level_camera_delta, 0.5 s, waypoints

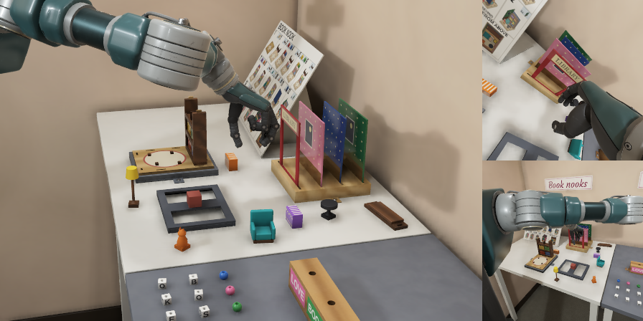R 28 524 1315, 3 100 -9, 97 0 25, 40, tips 15 19 125, 23 74 126, 7 74 125, -10 40 66, -22 40 59. Base. Camera 1462, 0 40 92, 100 -1 0

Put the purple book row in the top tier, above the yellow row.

R590580379487499498499t500500500i500500500m500500500r500500499l500500499 B500500500
